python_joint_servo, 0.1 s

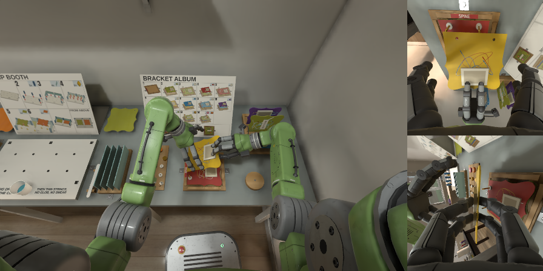R joints 17 -31 87 24 101 -119 116, 452 -84 141, 8 89 -46, -4 -45 -89, 2, tips 18 -7 146, 18 11 146, -18 9 146, -18 -9 146. L joints -16 -19 71 58 72 -130 -115, 457 -16 156, -4 -42 -91, 100 -8 0, 126, tips 18 84 141, 18 -84 141, -18 -84 141, -18 84 141. Torso joints 765. Base. Head -5 57. Camera 102 -7 799, 54 -5 -84, -9 -100 0
right.servo_j([0.301, -0.546, 1.521, 0.427, 1.766, -2.070, 2.024])
right.gripper.move(0.002)
right.move_thumb(0.018, -0.007, 0.146)
right.move_index(0.018, 0.011, 0.146)
right.move_middle(-0.018, 0.009, 0.146)
right.move_ring(-0.018, -0.009, 0.146)
left.servo_j([-0.273, -0.329, 1.232, 1.011, 1.256, -2.265, -2.009])
left.gripper.move(0.126)
left.move_thumb(0.018, 0.084, 0.141)
left.move_index(0.018, -0.084, 0.141)
left.move_middle(-0.018, -0.084, 0.141)
left.move_ring(-0.018, 0.084, 0.141)
torso.move(0.765)
base.move(0.000, 0.000, 0.000)
head.move(-0.088, 0.994)

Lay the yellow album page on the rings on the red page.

right.servo_j([0.301, -0.544, 1.521, 0.427, 1.766, -2.070, 2.024])
right.gripper.move(0.000)
right.move_thumb(0.018, 0.017, 0.131)
right.move_index(0.018, -0.017, 0.131)
right.move_middle(-0.017, -0.025, 0.124)
right.move_ring(-0.018, 0.016, 0.133)
left.servo_j([-0.275, -0.314, 1.214, 0.998, 1.256, -2.256, -2.018])
left.move_thumb(0.018, 0.085, 0.141)
left.move_ring(-0.018, 0.085, 0.141)
